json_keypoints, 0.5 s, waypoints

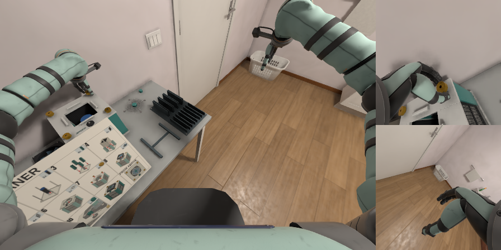R 620 -321 326, -3 0 -100, 84 -54 -3, 69, tips 12 -2 104, 18 80 105, 3 80 105. L 599 491 192, 1 -1 -100, -43 -90 0, 34, tips 12 -16 105, 18 -63 105, 3 -63 105. Base. Head 0 52. Camera 102 1 622, 57 0 -82, 0 -100 0
{"right": {"points": [624.0, -321.7, 445.5, 582.8, -297.4, 326.9, 657.2, -345.4, 324.3], "thumb": [12.1, -1.5, 104.0], "index": [17.9, 79.7, 105.3], "middle": [3.3, 79.6, 105.3]}, "left": {"points": [597.5, 492.1, 312.4, 587.1, 466.8, 192.6, 610.1, 515.2, 192.3], "thumb": [12.5, -16.4, 104.6], "index": [17.8, -62.6, 105.3], "middle": [3.2, -62.7, 105.3]}, "base": [0.0, 0.0, 0.000], "head": [-0.001, 0.899]}

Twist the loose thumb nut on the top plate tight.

{"right": {"points": [624.5, -322.7, 444.8, 583.2, -298.3, 326.2, 657.7, -346.3, 323.5], "thumb": [12.2, -2.0, 104.2], "index": [18.0, 80.4, 105.3], "middle": [3.3, 80.2, 105.3]}, "left": {"points": [600.2, 490.3, 312.6, 606.1, 463.7, 192.7, 594.2, 516.2, 192.6], "thumb": [12.6, -16.2, 104.6], "index": [17.8, -62.8, 105.3], "middle": [3.3, -62.0, 105.3]}, "head": [-0.001, 0.897]}
